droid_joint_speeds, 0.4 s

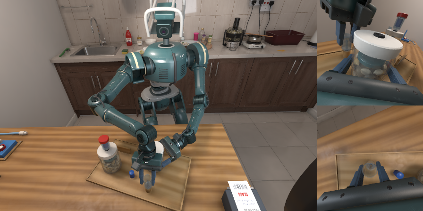R joints 75 48 -76 80 -116 81 62, 589 -342 79, 28 -15 -95, -50 -86 -1, 35. L joints 41 -15 -48 52 -89 39 -74, 490 -280 63, 11 -97 -20, -99 -11 0, 89. Torso joints 357. Base. Camera 933 -417 705, -75 30 -59, 39 92 -3

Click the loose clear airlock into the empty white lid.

[0.02, 0.00, 0.01, 0.01, 0.01, 0.02, 0.00, 0.74, 0.00, 0.00, 0.00, 0.00, 0.00, 0.00, 0.00, 0.24, 0.000, 0.000, 0.000, 0.000]
